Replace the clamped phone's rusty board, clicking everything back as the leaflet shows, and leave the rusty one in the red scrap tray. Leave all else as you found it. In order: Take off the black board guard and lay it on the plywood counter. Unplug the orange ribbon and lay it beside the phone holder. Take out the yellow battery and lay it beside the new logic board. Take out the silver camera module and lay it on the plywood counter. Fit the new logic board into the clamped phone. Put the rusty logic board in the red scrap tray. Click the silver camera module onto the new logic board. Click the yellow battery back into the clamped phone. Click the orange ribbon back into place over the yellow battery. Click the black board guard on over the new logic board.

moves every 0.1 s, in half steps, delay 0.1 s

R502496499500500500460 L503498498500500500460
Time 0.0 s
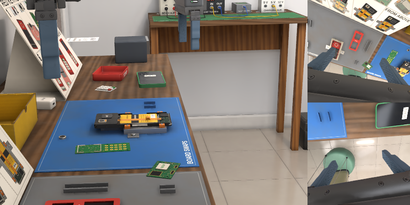C516 R522558576500600500480500598110e610475663 L465536418500600500480500598110e559497334

R491504487500502500460 L505504518500492500460
R474514467500506500460 L509516547500480500460
R460524452500508500460e407476467 L510524567500470500460
R455526448500508500460e407436441 L509526570500468500460
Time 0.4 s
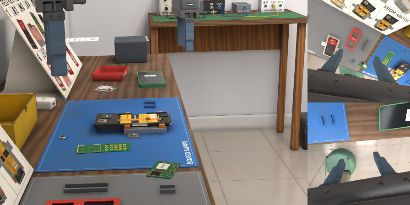C516 R517561570500600500484500599050e600473660 L466539426500600500468500595055e556497337

R457526444500508500472e411420424 L513522568500470500476
R454524439499510503500e404432421 L516522573501468502500
R449528435499510503500 L514524577501466502500
R446530435498510501500e389486438 L513528587500464500500
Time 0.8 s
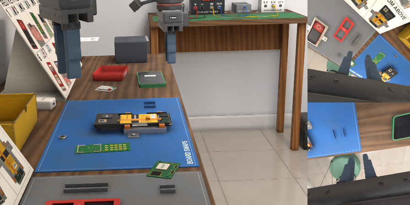C516 R507567558500600501490499599022e583459645 L468544441500600500447500585031e550496345

R445532436498510501500e390496440 L513532594500462500500e458498560
R456534450498510501500e410500449 L514532596500460500500e459496562
R475534469 L516528595501460502500e460498564
R492526484 L519530592501458502500e458506565
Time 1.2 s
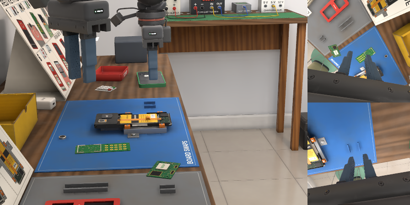C516 R498575548501600500496500600022e567458635 L470551461500600499426501567031e542494357

R500510493 L516530592503460501500e459504569
L516530595502460499500e458504575
L515532593500460500500
L513532594501458502500
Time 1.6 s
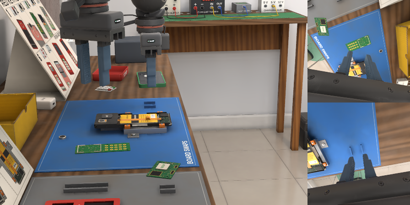C516 R498576547500600500496500600022e565458634 L473558480501600499410501543031e535493370

L513534594501458502500
L515530593501460502500
R502496499 L516530595500460500500e468508587
L514526584500462500500e474506581
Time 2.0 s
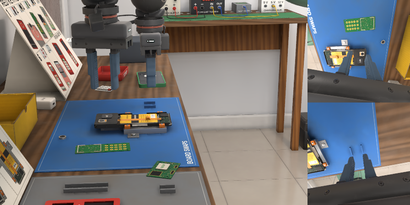C516 R497576547500600500496500600022e565458634 L475565499500600499401500515031e529493386

L512522566501470502500e478510566
L509518547501478502500e484512549
L506518532503484501500
L505528518
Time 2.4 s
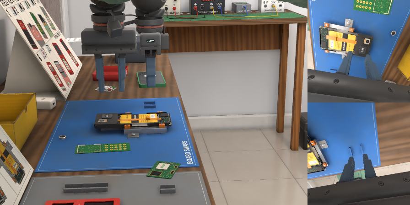C516 R497576547500600500496500600022e565458634 L477570511500600500400500497031e526493396

L503544508500498500500
L504542502
hold
hold
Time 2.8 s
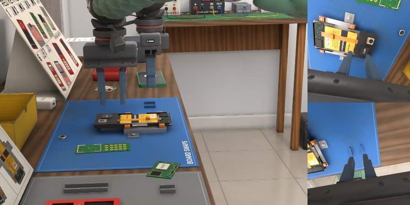C516 R497577548500600500496500600022e565458634 L477578512500600500400500496031e525497397

L502494499
hold
L502498499
hold
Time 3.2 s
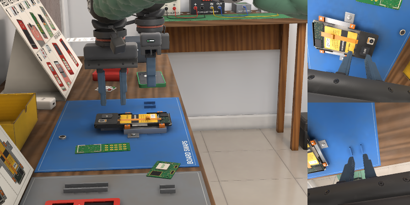C516 R497576547500600500496500600022e565458634 L477578512500600500400500497031e525497397

R503494498 L505496497
hold
hold
hold
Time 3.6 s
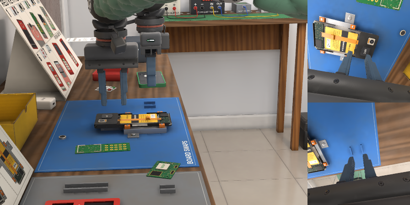C516 R498576547500600500496500600022e565458634 L477578512500600500400500497031e525497397

L498500497
L486512493
L474524488
L478530492
